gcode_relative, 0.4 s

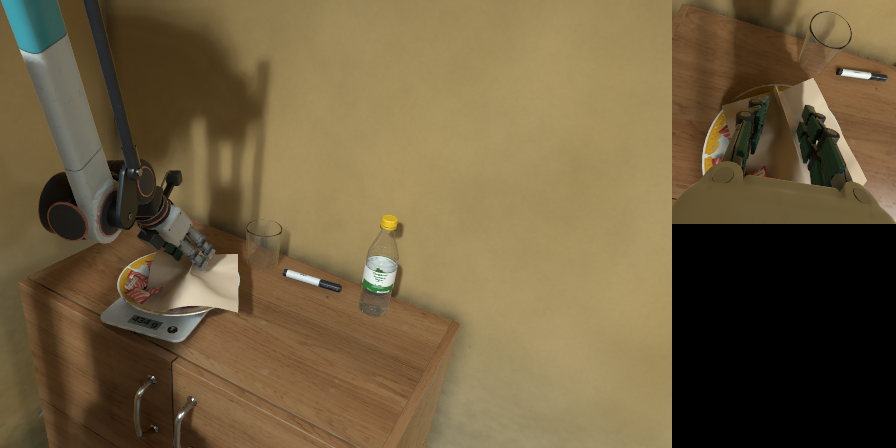R 624 -356 97, 44 -42 -79, -69 -72 0, 50. Camera -305 -297 659, 83 -32 -46, -30 -95 12

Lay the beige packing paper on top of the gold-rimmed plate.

G91 G1 X0.6 Y0.1 Z4.4
